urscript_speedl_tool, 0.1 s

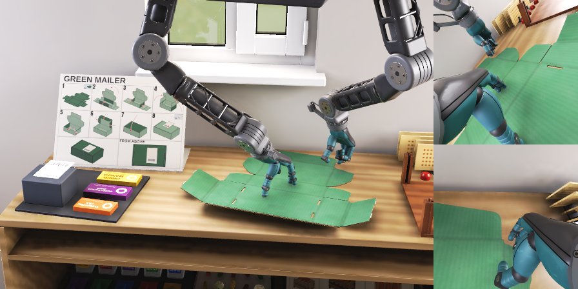R 372 846 1879, -26 94 -22, 73 34 59, 30, tips 16 16 107, 16 78 108, 6 44 74, -10 40 66. L 190 852 1733, 3 100 3, -74 4 -68, 96, tips 15 14 121, 24 -106 124, 6 -106 125, -10 -40 66. Base. Camera 867, 0 38 92, 100 -1 0

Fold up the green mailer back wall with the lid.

speedl(in_tool([-0.004, 0.017, 0.027, 0.00, 0.00, 0.00]), a=5) # right
rq_move(175) # right
set_thumb([0.000, 0.000, 0.000]) # right
set_index([0.000, 0.000, 0.000]) # right
set_middle([0.000, 0.000, 0.000]) # right
set_ring([0.000, 0.000, 0.000]) # right
speedl(in_tool([0.000, 0.000, 0.000, 0.00, 0.00, 0.00]), a=5) # left
rq_move(15) # left
set_thumb([0.000, 0.000, 0.000]) # left
set_index([0.000, 0.000, 0.000]) # left
set_middle([0.000, 0.000, 0.000]) # left
set_ring([0.000, 0.000, 0.000]) # left
set_base([0.000, 0.000, 0.00])
